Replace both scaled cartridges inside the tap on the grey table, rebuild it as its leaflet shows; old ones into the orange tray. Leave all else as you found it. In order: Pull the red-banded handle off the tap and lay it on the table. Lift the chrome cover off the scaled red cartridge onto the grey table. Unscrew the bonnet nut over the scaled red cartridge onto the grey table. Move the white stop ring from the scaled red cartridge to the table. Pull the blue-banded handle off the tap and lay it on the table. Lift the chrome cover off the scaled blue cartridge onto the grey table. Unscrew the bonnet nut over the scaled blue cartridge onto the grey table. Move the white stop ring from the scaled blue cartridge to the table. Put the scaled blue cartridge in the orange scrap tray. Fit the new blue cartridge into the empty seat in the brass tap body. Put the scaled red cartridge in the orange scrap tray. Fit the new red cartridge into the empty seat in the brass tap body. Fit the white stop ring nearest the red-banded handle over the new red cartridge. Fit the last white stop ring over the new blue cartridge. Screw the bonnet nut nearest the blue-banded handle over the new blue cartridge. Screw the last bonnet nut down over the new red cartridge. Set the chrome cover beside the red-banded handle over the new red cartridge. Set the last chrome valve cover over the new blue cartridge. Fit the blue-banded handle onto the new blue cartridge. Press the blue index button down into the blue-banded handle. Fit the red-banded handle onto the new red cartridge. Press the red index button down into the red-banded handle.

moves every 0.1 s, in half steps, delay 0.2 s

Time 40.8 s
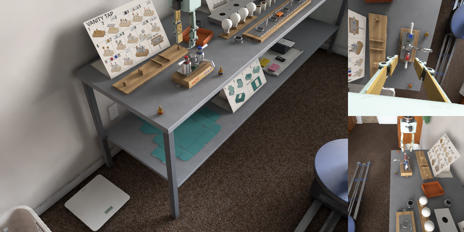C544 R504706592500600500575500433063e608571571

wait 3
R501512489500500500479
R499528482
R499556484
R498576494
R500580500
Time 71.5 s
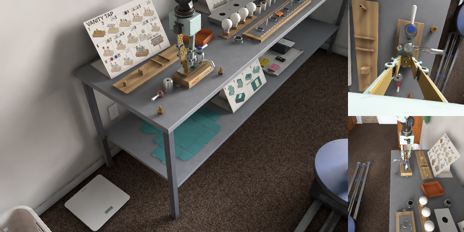C544 R504732589500600500575500434036e601583571

R500440500
R498432494
R490440472
R479460444
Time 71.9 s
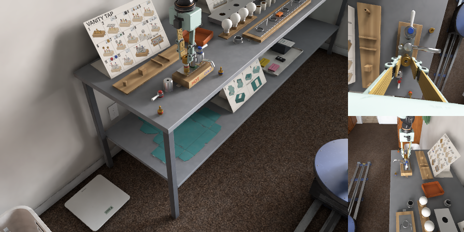C544 R503721589499600500575500434036e604577570

R469482417
R464494400
R460502393
R461508395
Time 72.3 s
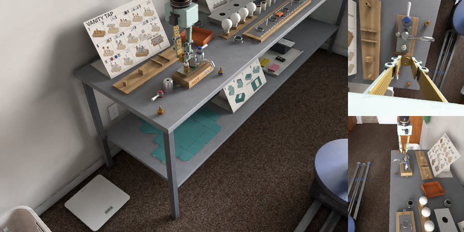C544 R499716576500600500575500434036e603577564

R464522400
R467540410
R473570431
R482594453
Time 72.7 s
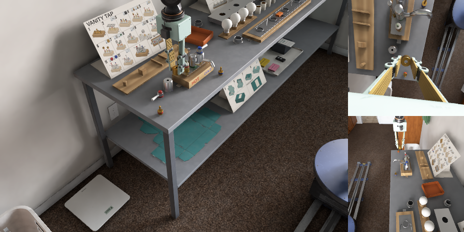C544 R491719554501600501575500434036e598583551

R491608478
R498608494
R501596502
R501578504
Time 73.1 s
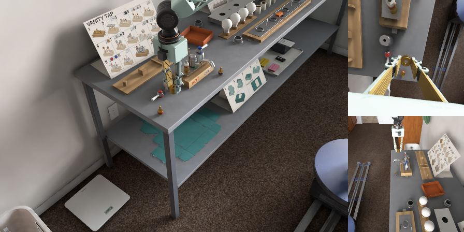C544 R488738545501600501575500434036e591596545

R501550502
R501528502501500502513
R500510500
hold
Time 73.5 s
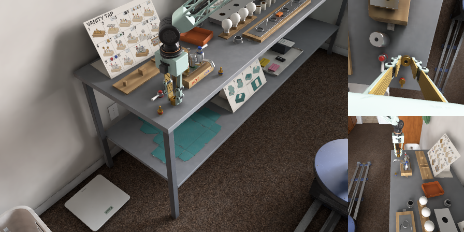C544 R488752546500600500575500434036e588604546

hold
hold
hold
R500480500
R500456500
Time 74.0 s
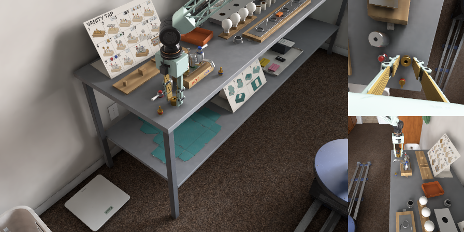C544 R488753546500600500575500434049e587605545

R502424499
R501408502500500500489
R502398508
R505396515
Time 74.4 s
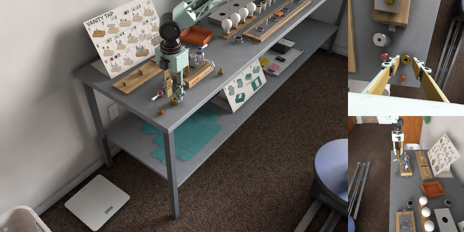C544 R488745546500600500575501434050e590599545

R512404534
R520416555
R529444577
R533468590
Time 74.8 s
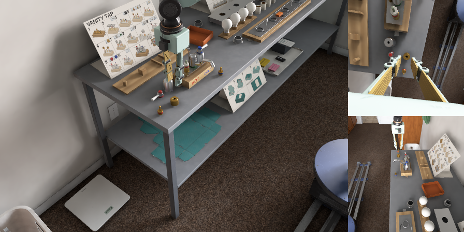C544 R489724549499600500575501434039e596587547

R535488598
R534496602
R536502602
R535506596
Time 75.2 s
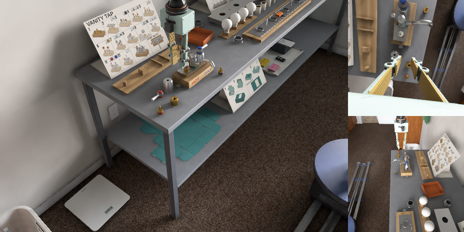C544 R496715567499600500575501434038e602578558

R528522573
R518544547
R508566521
R502566506
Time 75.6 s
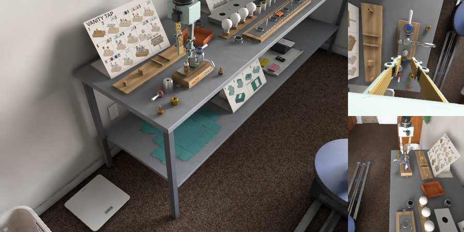C544 R503717586499600499575500434038e605576569

R500552500
R499534498
R500514500
hold
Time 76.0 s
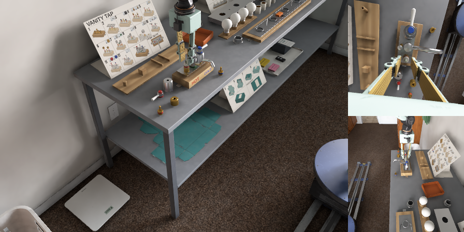C544 R504730589500600500575500434038e601582571

hold
R500500500500500500480
hold
hold
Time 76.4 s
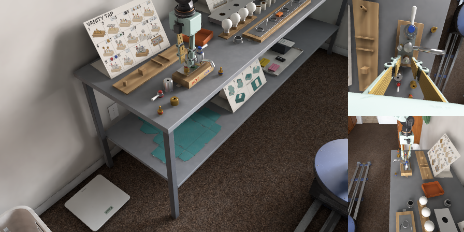C544 R504731589500600500575500434038e601583571

hold
hold
hold
hold
